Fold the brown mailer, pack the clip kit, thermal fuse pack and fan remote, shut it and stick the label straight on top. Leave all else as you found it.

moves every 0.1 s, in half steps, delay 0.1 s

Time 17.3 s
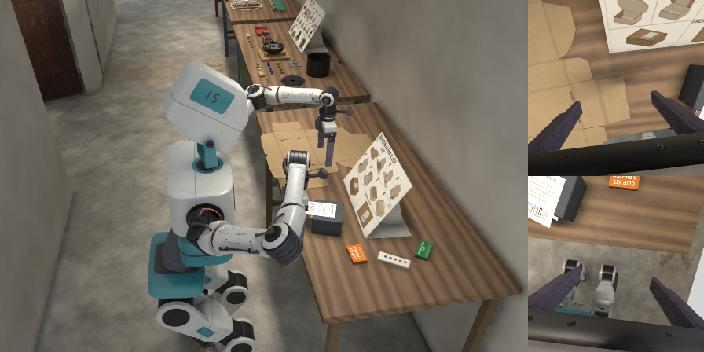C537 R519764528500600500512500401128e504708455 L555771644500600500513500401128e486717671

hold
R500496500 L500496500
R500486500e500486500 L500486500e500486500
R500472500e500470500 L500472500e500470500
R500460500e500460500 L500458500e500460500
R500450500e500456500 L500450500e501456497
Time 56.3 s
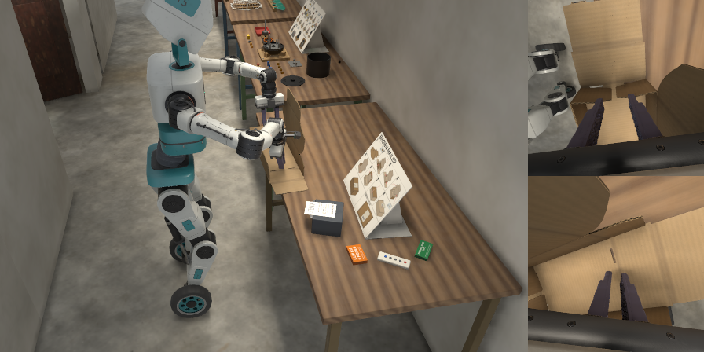C537 R514799666511593535470537412016e479716576 L502788723505599488597498523046e454735790

R525506449524540538500
R531506449523540542497
R533504448524542544500
R532502451524542544493
R533502453524542544500
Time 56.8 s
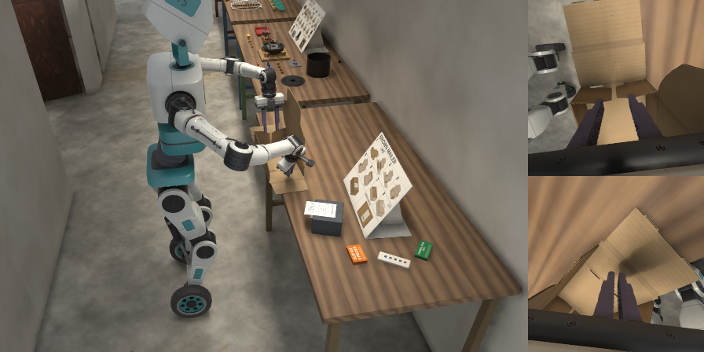C537 R521800651494583555425533442000e472720568 L502788723505599488597498523046e454735790

R540502459524542544500
R560504477516536541500
R579506499508528536500
R587508524502524532500
R579508546500520526500
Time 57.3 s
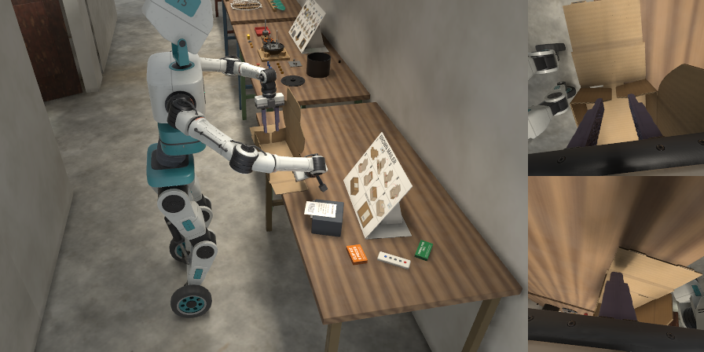C537 R536800646486572568405509471000e477726575 L502788723505599488597498523045e454735790

R545506575497510514500e544504579
R509506589
R498506561498502501500
hold
hold
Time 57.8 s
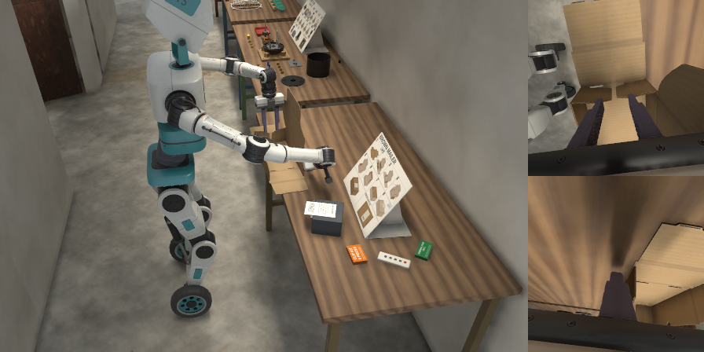C537 R542800663484571569403500477000e487728592 L502788723505599488597498523045e454735790

hold
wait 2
R505504502
R507506502
hold
hold
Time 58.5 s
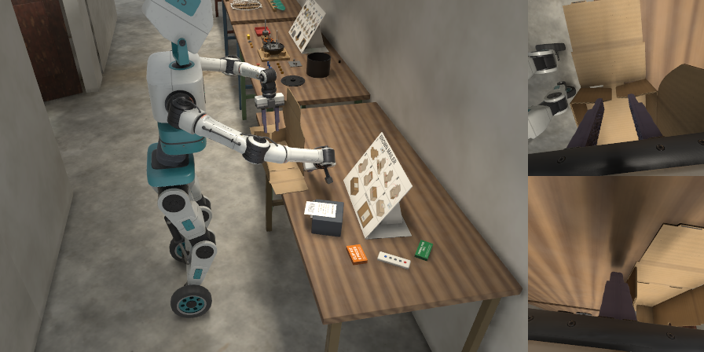C537 R543800663484571569403500478000e487728593 L502788723505599488597498523045e454735790

R477504490502502499500
R451504480504504500500
R438502484507506502500
R436500502510506503500
R438498518510506505500
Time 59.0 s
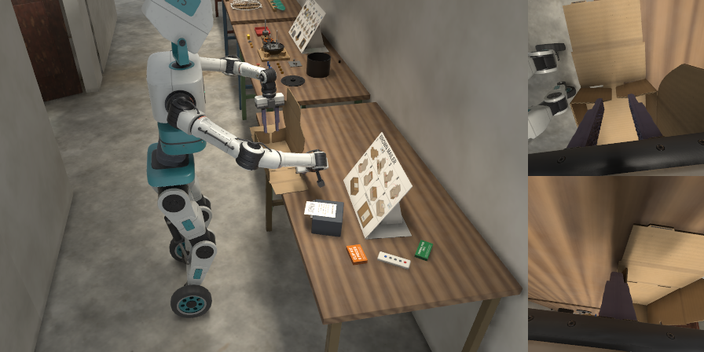C537 R534801660487569572402501481000e481728581 L502788723505599488597498523045e454735790

R444500533510506505500
R456502547510510503500
R470504559512514502500
R486506568512520502500e496510500
R504508569512526502500e503512507
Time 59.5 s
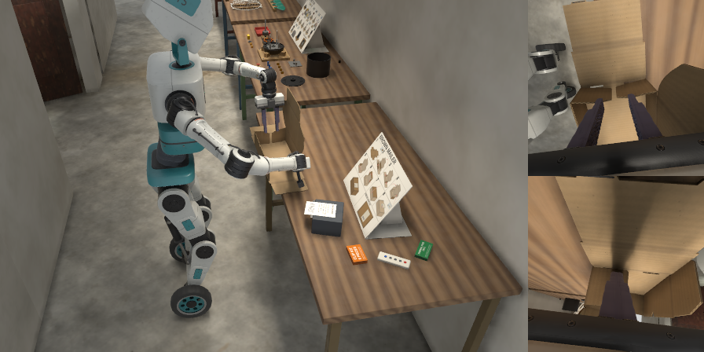C537 R520800669493561579400501490000e473729572 L502788723505599488597498523045e454735790

R524508566512528502500e509520518
R535508557512526502500e511522522
R529504536506516500500
R509504507502502499500
R487500467494486500500
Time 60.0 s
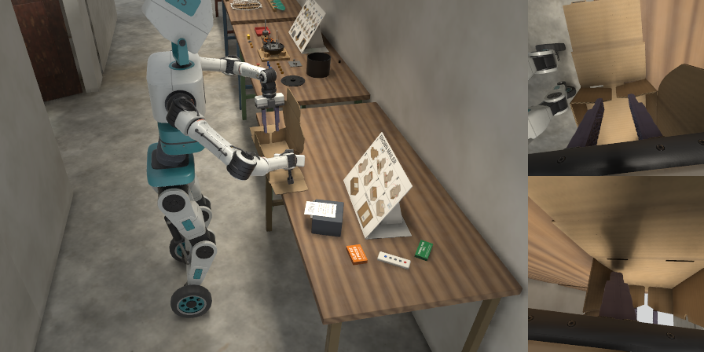C537 R524801685510553584401500512000e475733576 L502788723505599487597498523045e454735790

R470498430487472501500
R474498411487470499500
R484498405490476497500
R484500405494486496500
R480502405497496493500
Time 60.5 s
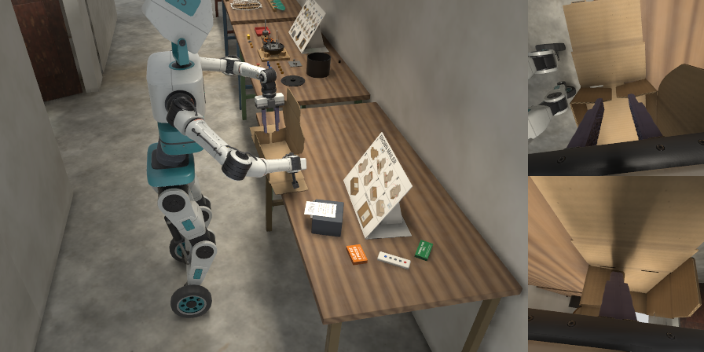C537 R518800667495560580400502492000e470728569 L502788723505599487597498523045e454735790

R478502406499500492500
R473502410499500492500
R454504426
R433506449499500498500
R422506481
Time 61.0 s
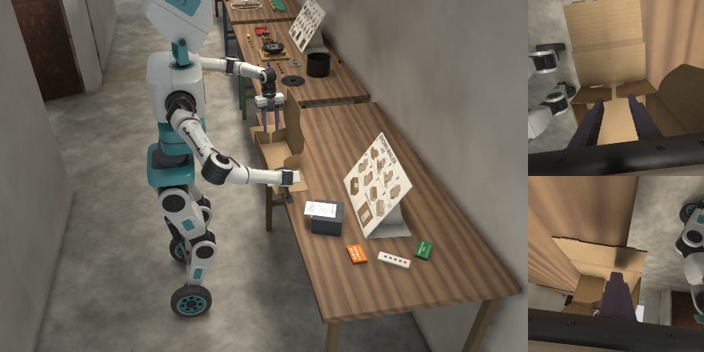C537 R507800640499561579401510491000e450721554 L502788723505599487597498523045e454735790

R425506510
R447506551
R475504579
R493502559e526508511
hold
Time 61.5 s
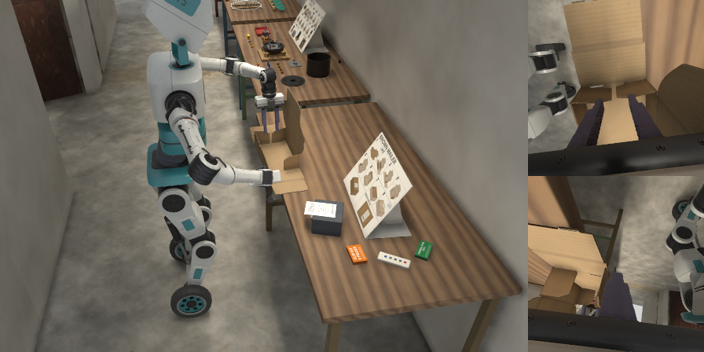C537 R492801650499561579401510491000e448720553 L502788723505599487597498523045e454735790

hold
hold
R533502502496498501500
R559502507495496504500
R566500519493492505500
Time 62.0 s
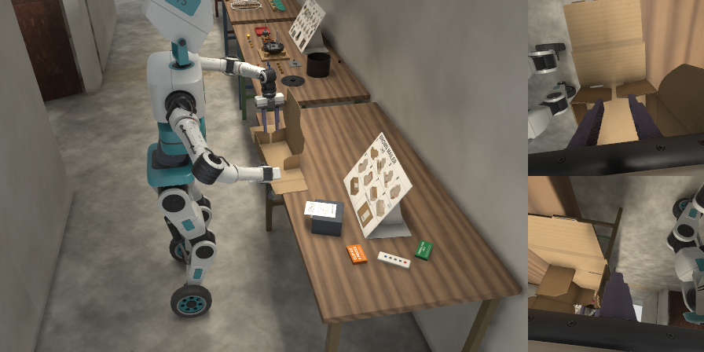C537 R496801651498563578401509490000e453721555 L502788723505599488597498523045e454735790

R560500532491492504500
R550498545489492504500
R537500554490494506500
R522502562491494506500
R506504564491492506500
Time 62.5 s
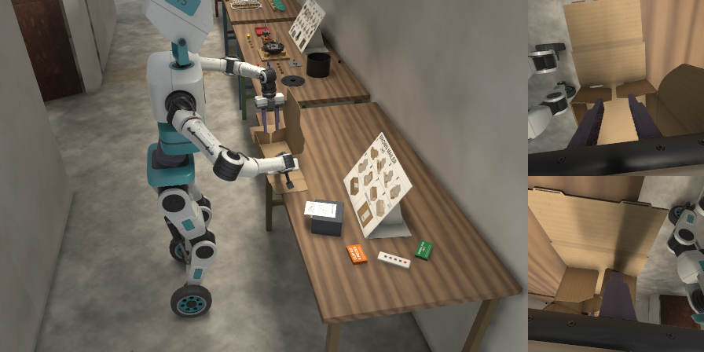C537 R508800661489568573402503482000e466725564 L502788723505599488597498523045e454735790

R488506563
R472508560498498501500e524496523
R457508549e513494512
R452506536e503498503
R469504519e497502497
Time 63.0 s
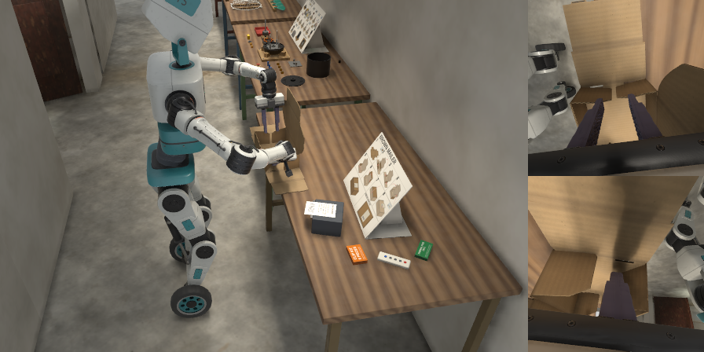C537 R503801676485571569402501478000e475725572 L502788723505599487597498523045e454735790

R497502503
R532502479
R559498453500500500500
R555488438499498492500
R534478433498492479500
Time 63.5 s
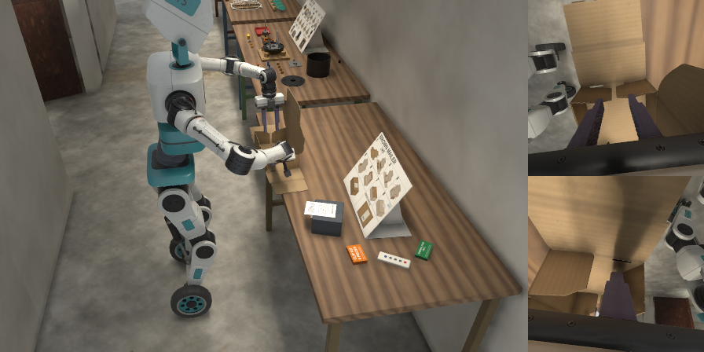C537 R506800672486571569402502478000e472724570 L502788723505599487597498523045e454735790

R514466443494484464500
R501456459489476451510
R498458477482472449508
R496468491475470452513
R496472501473470453500
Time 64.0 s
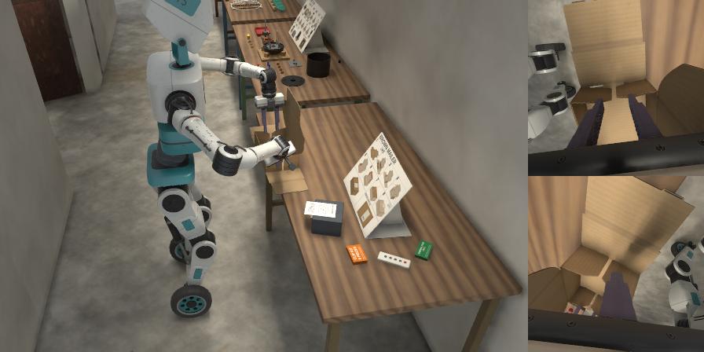C537 R508791660501578562414533461000e464717561 L502788723505599487597498523045e454735790

R496472506472470451520
R497478510470468452500e514482507
R499482513469468454516e526482516
R498488512467466459500
R500494511463464465516
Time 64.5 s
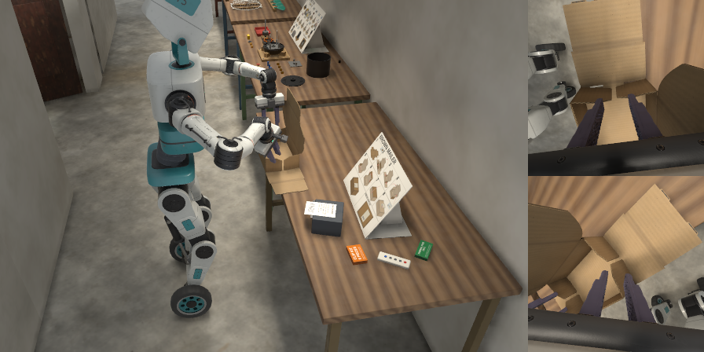C537 R506783662527587541455549425036e468711564 L502788723505599487597498523045e454735790

R500500511460462469500
R499502513460462469515
R501502514460462469500
R501504514460462469516
R500502515462464468500
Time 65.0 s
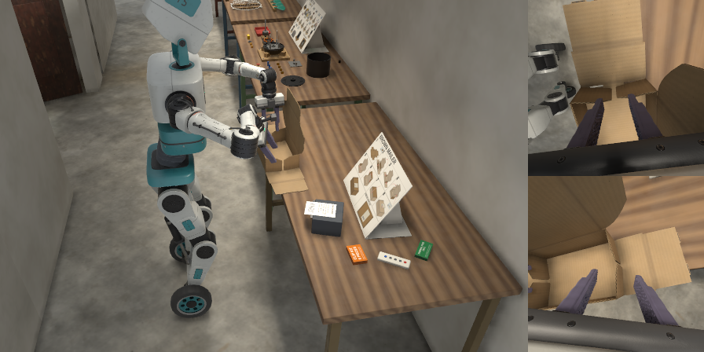C537 R505782664542588522496527404068e480710575 L502788723505599487597498523045e454735790

R501502514462466470500
R502502510476478482500
hold
hold
hold
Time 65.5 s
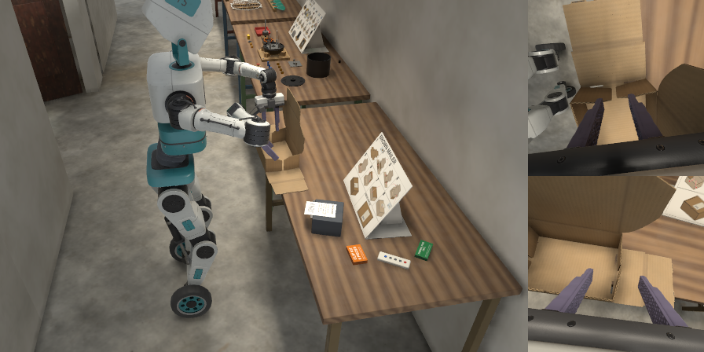C537 R504782667557581513522500403084e488709589 L502788723505599487597498523045e454735790

R521530505
R538554509
R543562511
R543560511
R543560511
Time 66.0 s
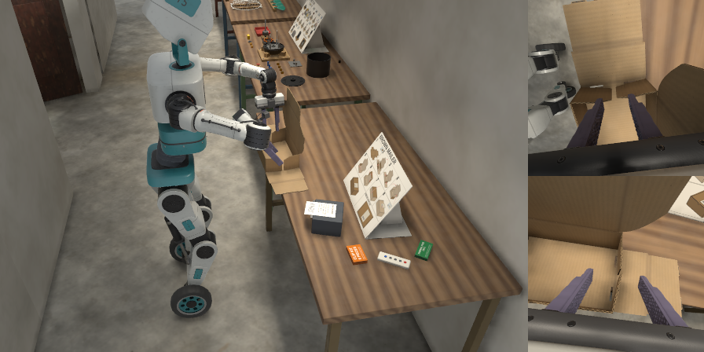C537 R510791668556582512522500402084e489713590 L502788723505599487597498523045e454735790

R540556510500500500460e505518513
R526536505500500500460
R510512503500500500460
hold
R503502501501500502460
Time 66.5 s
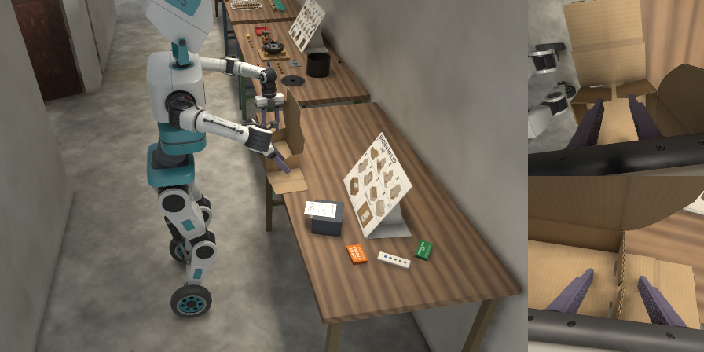C537 R518801670556582512522500402061e489718593 L502788723505599487597498523045e454735790

R504502500501500502460
R504502500500500500460
R503502501500500500460
R503504501500500500470
hold
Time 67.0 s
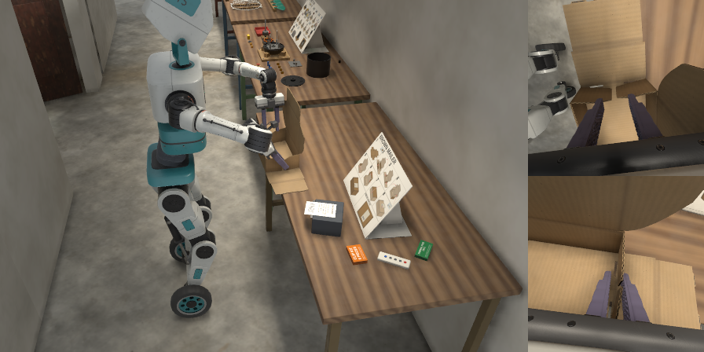C537 R518801670556582513522500402003e489718592 L502788723505599487597498523045e454735790

hold
R503508503
R503512503
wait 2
L500524511
L498508518501502504500
L493482531498506501500
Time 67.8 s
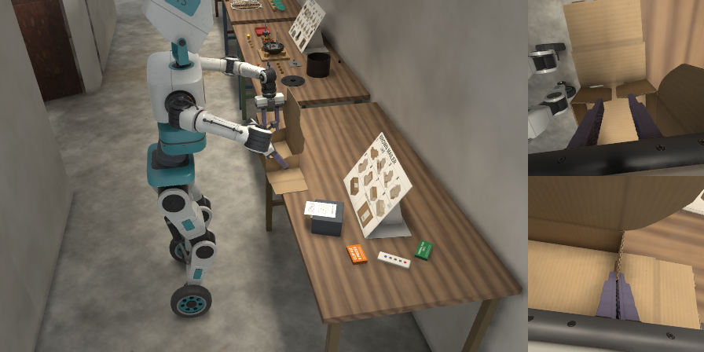C537 R518801670556582513522500402002e489718593 L502788724504599488597499523046e453734791

L483464539492512497477
L474474553480524482500
L464504566469536471460
L457520575466542468460
L457522575466542468474
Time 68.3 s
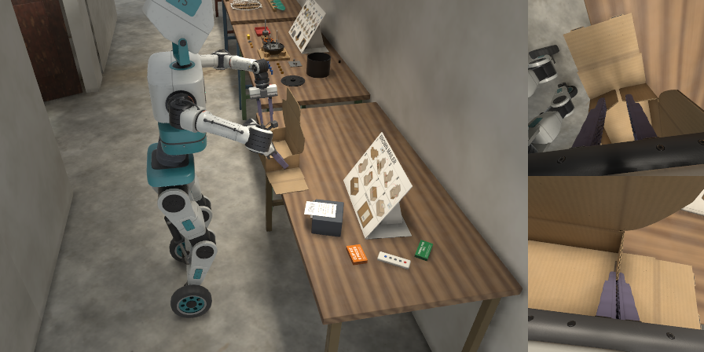C537 R518801670556582513522500402002e489718592 L495784738515594469599485502015e425732811

L459528576472540466500
L462534577478538466500
L467540573484534465500
L470544570489530466500
L469544568491528465500
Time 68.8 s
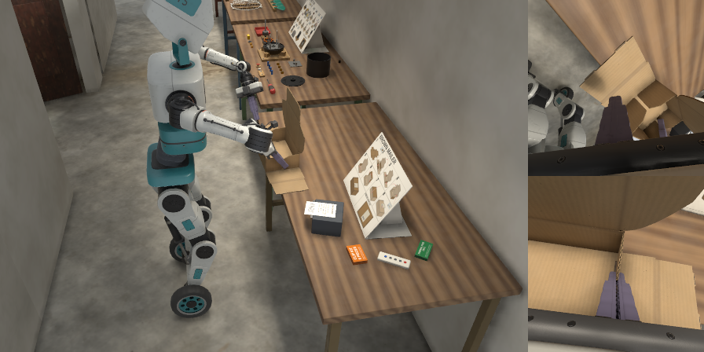C537 R518801670556582513522500402002e489718592 L484792756525579444587456478000e398722819

R502512499 L470544566489528468500
L477534550492522475500
L490516523497512486500
R502512499500500500500
hold
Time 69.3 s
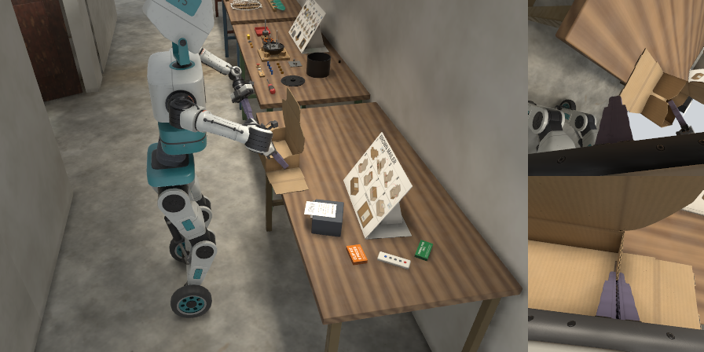C537 R518801670556582513522500402002e489717593 L477801771532567432567434466000e392718819

hold
hold
L505536490501504497500
L508570476503506492500
L514574458503506492500
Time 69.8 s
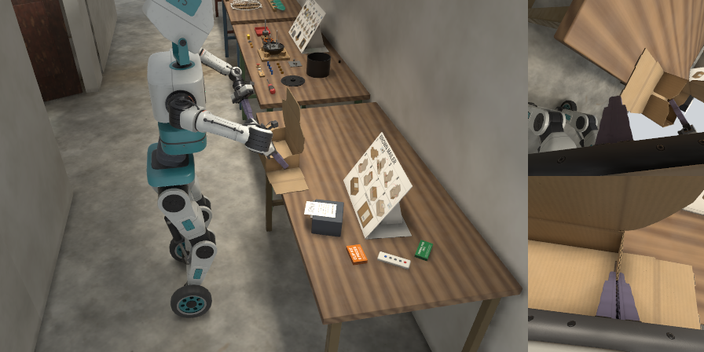C537 R518801670556582513522500402002e489717593 L478806769531567432565433464000e394723819

R502512499 L516552448503504497500
L512506461507506495500
L508464482510510494500
L504438494514512492500
L502424493516516492510
